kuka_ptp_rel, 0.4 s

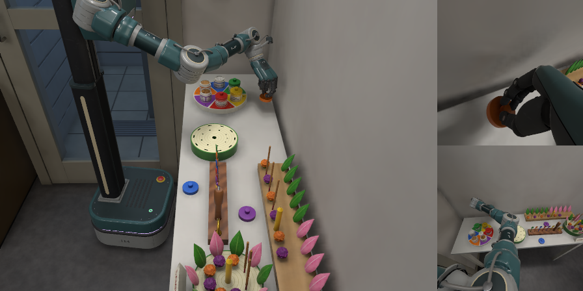R joints 63 6 -76 68 24 -97 100, 636 21 91, 0 0 -100, 73 -68 0, 7, tips 15 37 124, 24 58 125, 6 59 125, -10 40 60, -21 40 54. Torso joints 749. Base. Camera 560 -1229 841, -7 76 -64, 99 10 2

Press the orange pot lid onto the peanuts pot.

PTP_REL {A1 0.87, A2 0.18, A3 -1.09, A4 0.06, A5 1.26, A6 0.17, A7 0.60}
GRIP(0.0)
SET_little({little_x -0.4, little_y 0.8, little_z -1.1})
